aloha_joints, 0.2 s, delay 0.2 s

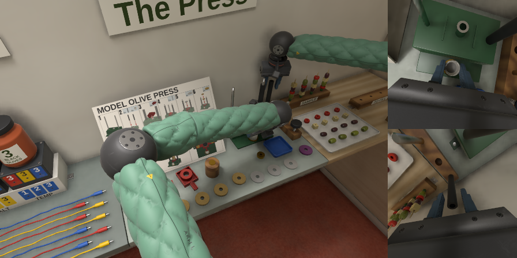R joints 111 41 -109 81 -82 83 -118, 940 -312 132, 15 -7 -99, 40 91 0, 40. L joints 107 13 -108 100 72 -72 -88, 799 -151 36, 50 0 -87, 0 -100 0, 33. Torso joints 560. Base. Camera 238 300 725, 69 -24 -69, -38 -92 -6
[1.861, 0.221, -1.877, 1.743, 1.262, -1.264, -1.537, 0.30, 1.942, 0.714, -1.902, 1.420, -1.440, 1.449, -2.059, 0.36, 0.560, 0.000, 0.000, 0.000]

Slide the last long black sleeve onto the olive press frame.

[1.861, 0.220, -1.878, 1.743, 1.261, -1.264, -1.537, 0.62, 1.944, 0.713, -1.905, 1.423, -1.445, 1.448, -2.055, 0.09, 0.560, 0.000, 0.000, 0.000]
